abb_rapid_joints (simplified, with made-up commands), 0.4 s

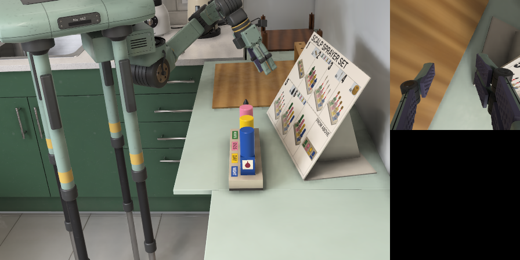R joints -36 102 53 130 -99 -97 79, 562 -216 1032, 38 -26 -89, -1 -96 27, 54. Torso joints 604. Base. Camera -245 -1577 1585, 33 83 -44, 91 -40 -7
MoveAbsJ [-35.9,102.5,53.0,130.4,-99.0,-97.2,79.1], v10, fine, tool0;
g_MoveTo 54.1;
Set_torso [603.6];
Set_base [0.0,0.0,0.0];

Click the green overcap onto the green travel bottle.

MoveAbsJ [-48.4,92.9,55.0,131.4,-88.7,-92.0,108.6], v300, fine, tool0;
